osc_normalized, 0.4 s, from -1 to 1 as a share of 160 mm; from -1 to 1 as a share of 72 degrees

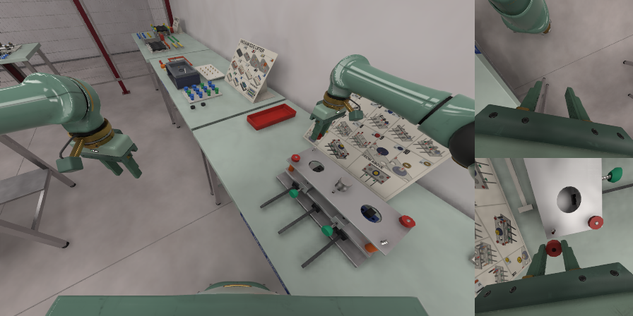R 578 -293 175, -1 0 -100, -50 87 1, 28. L 388 300 204, -1 1 -100, 15 99 0, 46. Base. Head 0 49. Camera 134 0 553, 66 0 -75, 0 -100 0

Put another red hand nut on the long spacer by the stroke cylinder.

[0.003, 0.008, -0.118, 0.000, 0.000, 0.000, 0.66, 0.000, 0.000, 0.000, 0.000, 0.000, 0.000, 0.16, 0.000, 0.000, 0.000, 0.000, 0.000]
